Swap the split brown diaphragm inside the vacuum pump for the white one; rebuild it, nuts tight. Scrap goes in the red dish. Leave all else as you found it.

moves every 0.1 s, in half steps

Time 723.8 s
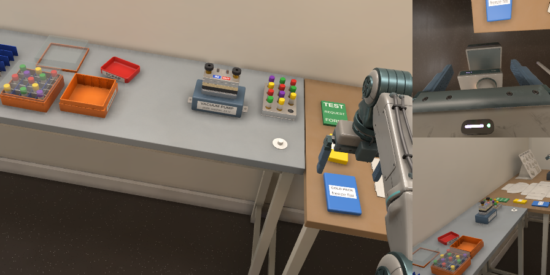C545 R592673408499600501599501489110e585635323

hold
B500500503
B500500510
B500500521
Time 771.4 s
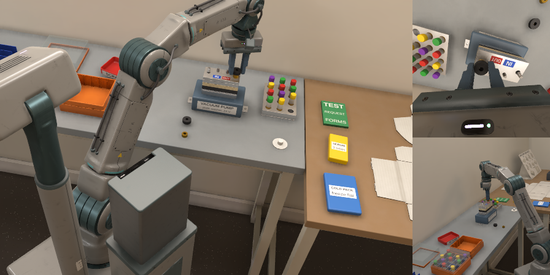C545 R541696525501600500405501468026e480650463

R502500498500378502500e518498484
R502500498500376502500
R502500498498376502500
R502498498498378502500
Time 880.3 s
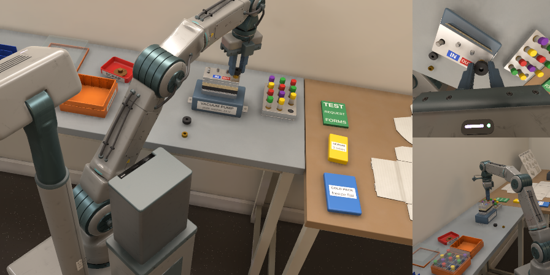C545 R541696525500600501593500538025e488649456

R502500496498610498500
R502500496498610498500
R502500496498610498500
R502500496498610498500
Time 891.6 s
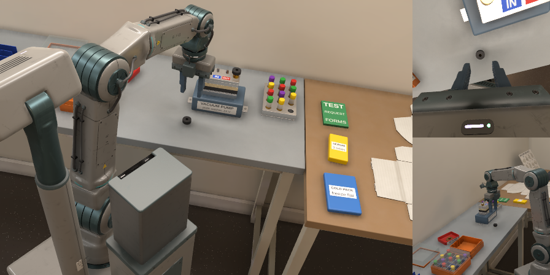C545 R508704505501600500594499465041e460636432

R488580483498412502500
R495572491498430502500
R500556496500452502500
R500532498500474500500
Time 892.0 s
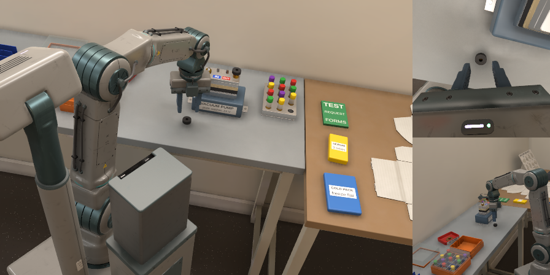C545 R506720503500600500598500519041e460636433

hold
R500500500500498500500
hold
R500500500
hold
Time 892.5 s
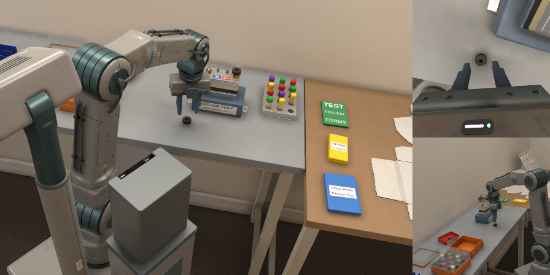C545 R506720503500600500598500521041e460636433

R500510500
R498524498
R498532498
R500532498
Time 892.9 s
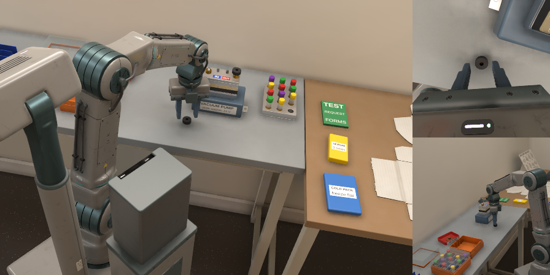C545 R506725502500600500598500520041e461636434

R500530500
R500526500
R500516500
hold
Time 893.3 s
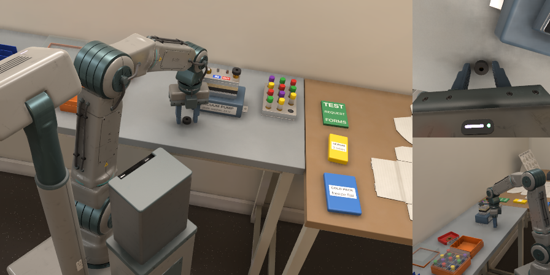C545 R506730502500600500598500520041e461636436

hold
R498500500500500500480
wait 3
R500500500500500500492
hold
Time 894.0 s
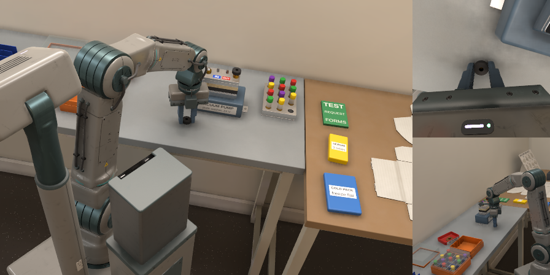C545 R506730502500600500598500520026e461636436

hold
R500484500500496500500
R502464500500488500500
R502440502500468500500
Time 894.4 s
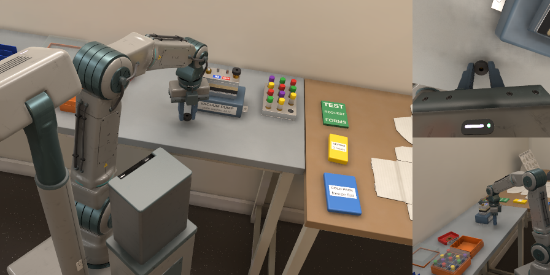C545 R506726502500600500597500524026e461636435

R502422504500446500500
R505410509500424500500
R508408513500412502500
R510414521500408502500
